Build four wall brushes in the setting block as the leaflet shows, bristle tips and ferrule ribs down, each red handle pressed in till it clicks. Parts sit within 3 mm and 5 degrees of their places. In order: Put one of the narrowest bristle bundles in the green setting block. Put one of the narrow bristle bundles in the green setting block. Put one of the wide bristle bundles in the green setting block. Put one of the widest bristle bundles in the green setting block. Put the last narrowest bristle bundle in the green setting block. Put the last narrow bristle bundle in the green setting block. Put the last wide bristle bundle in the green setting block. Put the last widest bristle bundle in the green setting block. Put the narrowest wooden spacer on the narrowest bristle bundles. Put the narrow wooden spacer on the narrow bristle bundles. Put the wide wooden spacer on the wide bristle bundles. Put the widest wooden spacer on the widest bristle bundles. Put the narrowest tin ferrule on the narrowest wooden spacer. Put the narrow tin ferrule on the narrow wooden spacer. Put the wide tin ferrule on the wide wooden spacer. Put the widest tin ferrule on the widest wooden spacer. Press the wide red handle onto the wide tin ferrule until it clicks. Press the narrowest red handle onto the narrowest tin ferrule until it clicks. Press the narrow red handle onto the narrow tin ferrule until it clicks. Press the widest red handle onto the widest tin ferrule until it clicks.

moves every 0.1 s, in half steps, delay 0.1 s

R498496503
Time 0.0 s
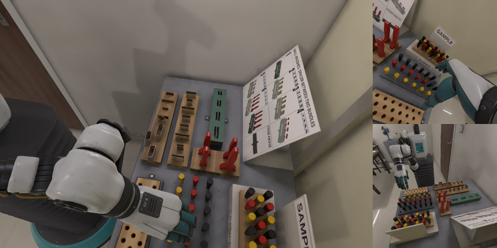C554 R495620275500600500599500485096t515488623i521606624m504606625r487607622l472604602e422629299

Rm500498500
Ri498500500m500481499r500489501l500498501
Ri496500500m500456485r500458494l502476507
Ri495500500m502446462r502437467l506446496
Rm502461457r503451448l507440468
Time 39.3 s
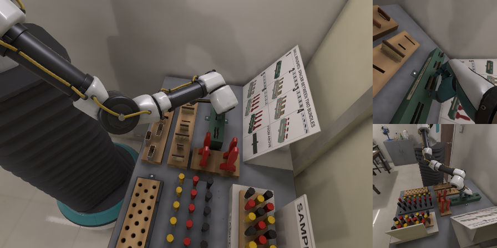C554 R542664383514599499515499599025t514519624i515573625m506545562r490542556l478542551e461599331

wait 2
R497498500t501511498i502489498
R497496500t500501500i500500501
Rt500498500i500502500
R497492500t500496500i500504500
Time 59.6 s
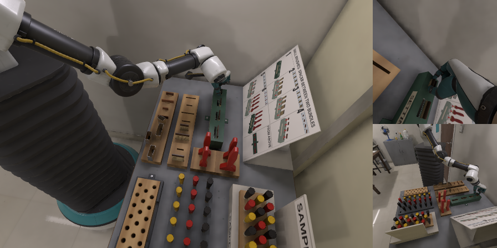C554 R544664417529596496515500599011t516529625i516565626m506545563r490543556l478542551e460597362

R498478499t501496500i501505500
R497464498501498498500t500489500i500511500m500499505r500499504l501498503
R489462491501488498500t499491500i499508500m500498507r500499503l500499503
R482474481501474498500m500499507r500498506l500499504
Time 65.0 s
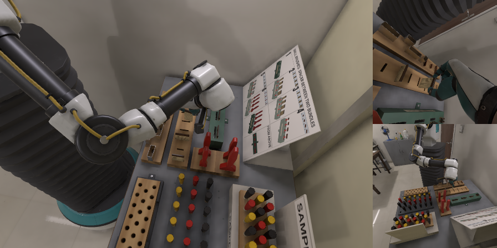C554 R510647372516593534409500542017t515525624i516569625m507544563r490542556l478542551e461590306

R540488543500544500500
R542494548500546500500
R544496547501544498500
R544498547501544498500
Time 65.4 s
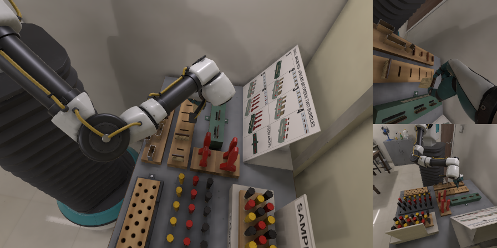C554 R518645380525593528426500567017t515525624i516569625m507545563r489543556l478542551e461591309

R544496547501544498500
R544496547498546499500
R544496547498546499500
R543498546500546497500
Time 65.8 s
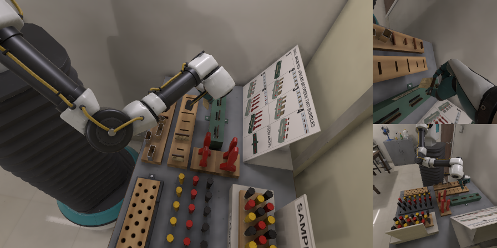C554 R527645388532593519449500586017t515525624i516569625m507545563r489543556l478542551e460596317

R540500543500546497500
R535500540500544497500
R533498536498544499500
R527500531500546500500
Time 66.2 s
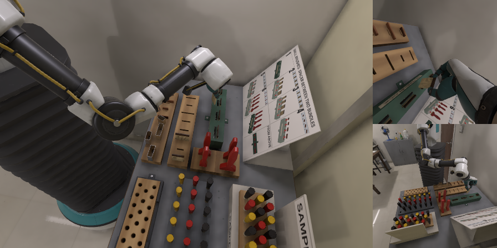C554 R536645396536593509476500597017t515525624i516569625m507545563r489543556l478542551e459601328

R522500527500544500500
R515500519500542497500
R509498512500536497500
R502498504500522497500
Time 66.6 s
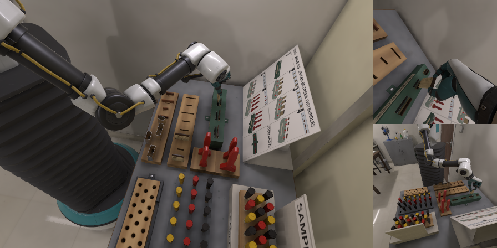C554 R541646401537593498505500600017t515525624i516569625m507545563r489543556l478542551e456604338

hold
hold
hold
hold
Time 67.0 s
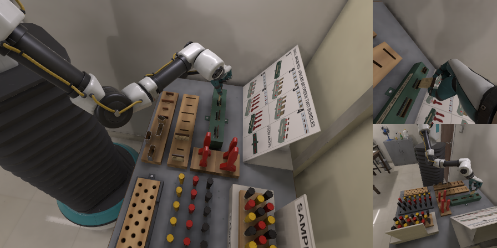C554 R542646401537593495515500599017t515525624i516569625m507545563r489543556l478542551e454605340

R496508499500500497500
R496520499501500496500
R496532499501500496500
R497532500
R497526500
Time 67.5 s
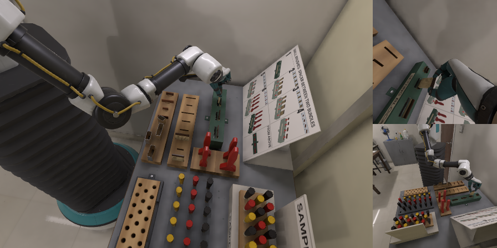C554 R541650401539592495515499599017t515525624i516569625m507545563r489543556l478542551e453606340

R497516500
R497506500
hold
hold
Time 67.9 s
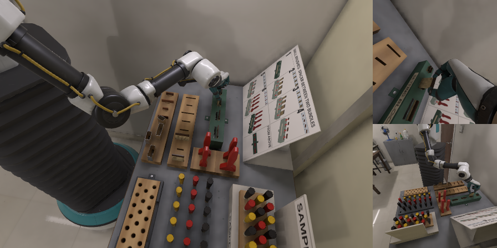C554 R541654401539592495515499599017t515525624i516569625m507545563r489543556l478542551e452606341

hold
R497530500
R497558500
R497562500
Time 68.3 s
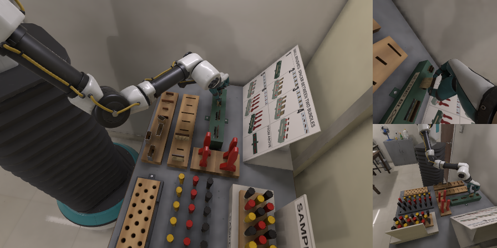C554 R541658401539592495515499599017t515525624i516569625m507545563r489543556l478542551e452606341

R499534502
hold
hold
hold
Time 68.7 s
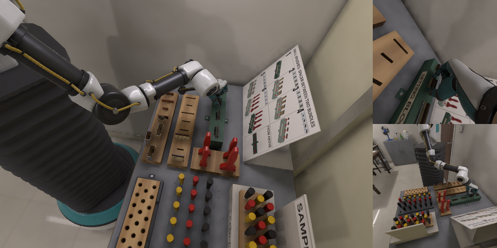C554 R541664401540592495515499599017t515525624i516569625m507545563r489543556l478542551e451607344

R497500500
hold
Rt502511498i501489498
Rt501500500i500499500
R497498500t500498500i500502500
Rt500496500i500504500
R498486499t500489500i500510500m500499503r500499502l500499501
R498470499t501488500i500512500m500499507r501497503l500500503
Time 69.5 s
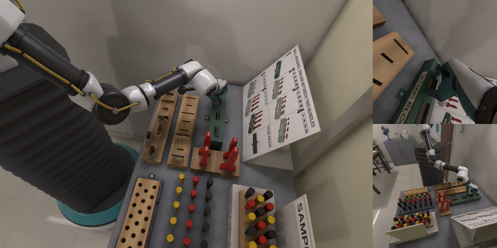C554 R541664401540592495515499599021t514523624i515572626m507545563r489543556l478542551e451607344

R494460495500496500500t501492500i500507500m500498507r500499506l501498505
R484468488499488502500t500498500i499501500m500500506r500499504l501499503
R473478476498478503500t500501500i500498500m500500504l501498503
R466484469496468505500m500500503r500500502l501499503
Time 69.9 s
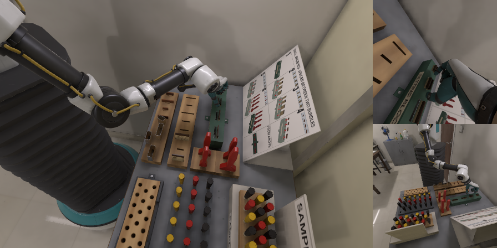C554 R540659400539592496512499599036t515512624i515582626m507543571r490540561l478540556e451607340

R458488460495460506500r500500502
R451488452495458506500r500500502l500500502
R446490443495456506500r500500502
R445492437495456506500r500500502l500500501
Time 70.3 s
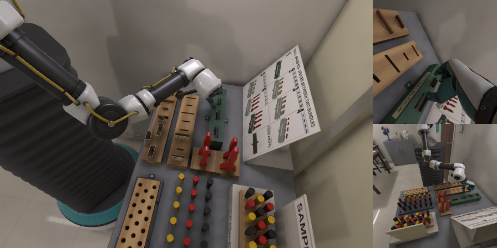C554 R533657394537593502489502599034t515513624i515580626m506543574r490540564l479539558e452605329

R443494433495456509500m500500501
R442496427495456509500
R443496423494456508500
R446498420494456508500
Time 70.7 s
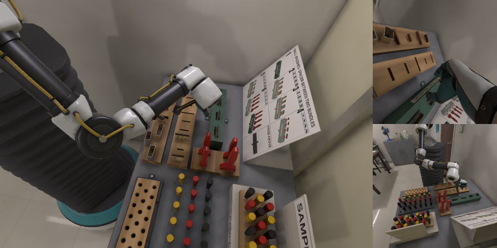C554 R522657381531595509461504592034t515513624i515580626m506543574r490540566l479539559e454599313

R448496417494456508500
R451496414494456508500
R455496414495456506500
R458498414495456509500
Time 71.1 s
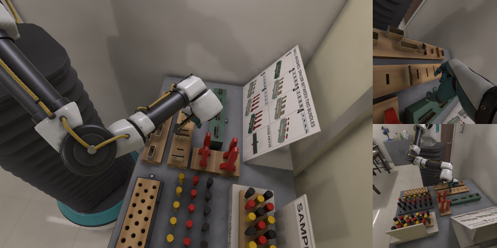C554 R512656366524596513436506577034t515513624i515580626m506543575r490540566l479539559e456589299

R464498416494456508500
R469498420494458508500
R473500424494458508500
R477500432494458508500
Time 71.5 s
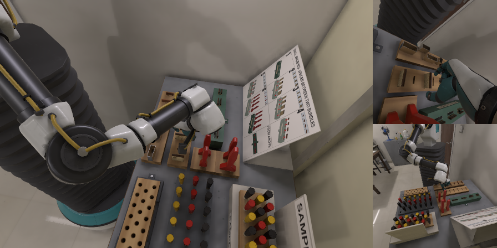C554 R505657350516598515417505555034t515513624i515580626m506543575r490540566l479539559e458580291

R481500440494456508500
R485500448495456506500
R489500461495462506500
R493498477495470504500
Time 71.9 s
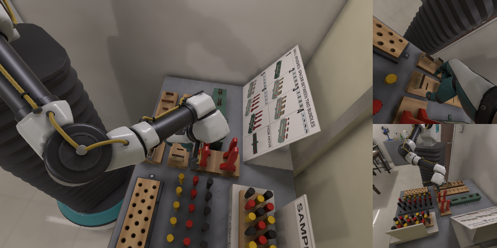C554 R501657338507599516404502529034t515513624i515580626m506543575r490540566l479539559e459578290

R496508489495482504500
R498526496
R497538500499498502500
R499532502
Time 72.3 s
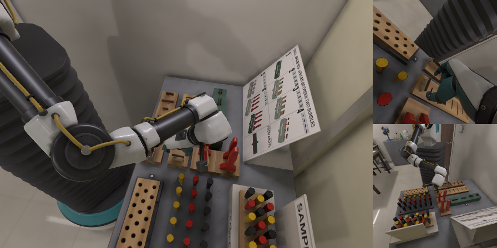C554 R500660334502599514401500516034t515513624i515580626m506543575r490540566l479539559e458583294

R499518502
R499506502
hold
hold
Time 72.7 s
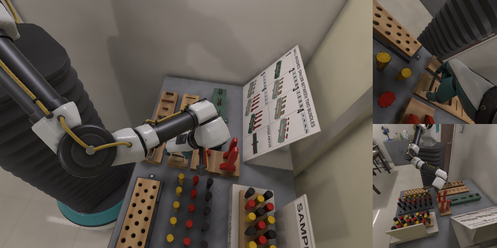C554 R500665334502599514401499515034t515513624i515580626m506543575r490540566l479539559e457588298

hold
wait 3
R502498501
hold
hold
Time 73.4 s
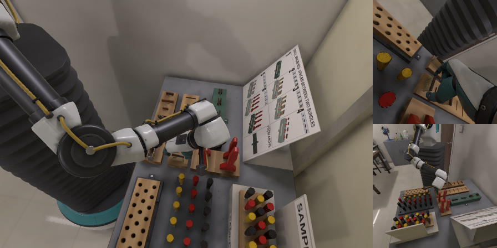C554 R500665334502599514401500515034t515513624i515580626m506543575r490540566l479539559e457588298

hold
Rt500506500i500495500
R496496502t500510500
Rt500505500i500495500
Rt500499500
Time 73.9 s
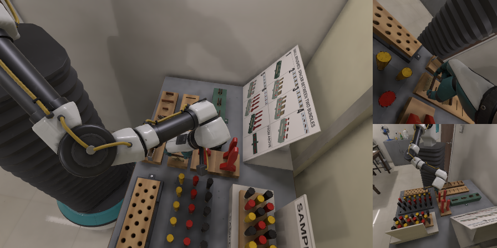C554 R500665334502599514401500515026t515519625i515576626m506543575r490540566l479539559e457588298

Rt500506499i500491499m500500499
Rt501516497i501484497m500500497r500500497l501500498
Rt502523495i503479495
Ri503480495m500500497r500500497l501500497
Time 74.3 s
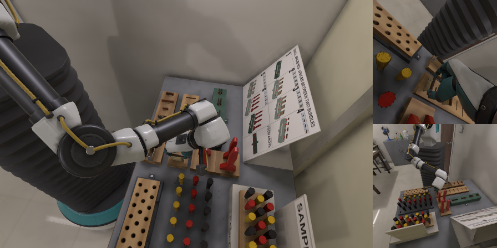C554 R500665334502599514401500515025t515519624i515574626m507543573r490540564l479539558e457588298

Rt502523494i503478494m500500497r500500497l501500497
Ri502478494m500500497
R499490502m500500497r500500497l500500498
R500464500t502522495m500500497r500501497l500500498
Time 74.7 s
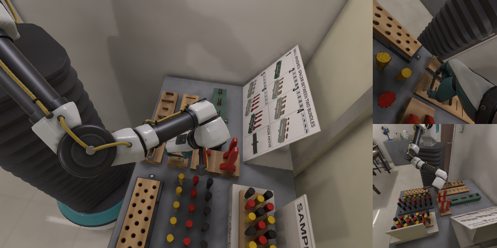C554 R500665334502599514401500515024t515520624i516574626m507543569r490540561l479539555e457588298

R500436503498502499500
R501422511501512498500m500500497r500501498l500501498
R503426522500524500500
R509436535502536501500
